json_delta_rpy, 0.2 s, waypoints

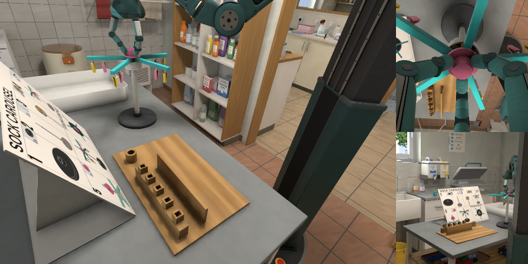R 620 -19 268, 0 0 -100, -96 -29 0, 29, tips 0 -22 152, 20 11 152, -20 12 153. Base. Camera 378 701 449, -1 -83 -56, -99 -5 9

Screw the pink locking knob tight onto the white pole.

{"arm": {"position": {"x": 0.1, "y": -0.4, "z": -0.2}, "rotation": {"roll": 0.0, "pitch": 0.0, "yaw": 24.5}, "grip": 0.27, "thumb": {"thumb_x": 0.0, "thumb_y": -5.1, "thumb_z": 1.1}, "index": {"index_x": 5.0, "index_y": 3.0, "index_z": 0.1}, "middle": {"middle_x": -4.6, "middle_y": 2.5, "middle_z": 0.1}}, "base": {"forward": -0.2, "left": 0.0, "turn_left": 0.0}}
